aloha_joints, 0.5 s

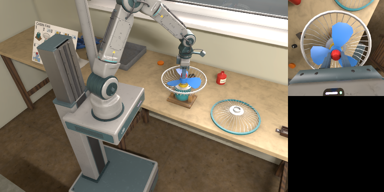R joints -73 28 -27 112 18 44 21, 347 362 955, -1 0 -100, 25 -97 0, 31. Torso joints 535. Base. Camera 583 -695 1753, -31 68 -66, 92 38 -5
[-1.276, 0.491, -0.472, 1.952, 0.320, 0.775, 0.370, 0.28, 0.535, 0.000, 0.000, 0.000]

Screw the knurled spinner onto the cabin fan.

[-1.466, 0.558, -0.723, 1.945, 0.490, 0.828, 1.306, 0.00, 0.535, 0.000, 0.000, -0.001]
